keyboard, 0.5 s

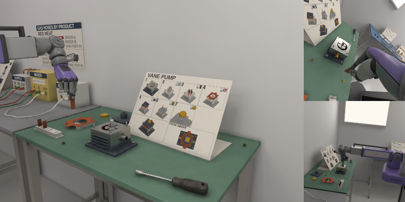R -329 225 959, -2 100 1, 65 3 -76, 0, tips 15 41 122, 17 56 121, 7 33 71, -8 29 64, -17 31 57. Base. Camera 1235, 0 25 97, 100 1 0

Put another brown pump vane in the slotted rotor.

> d100 r15 s52 i1 q6
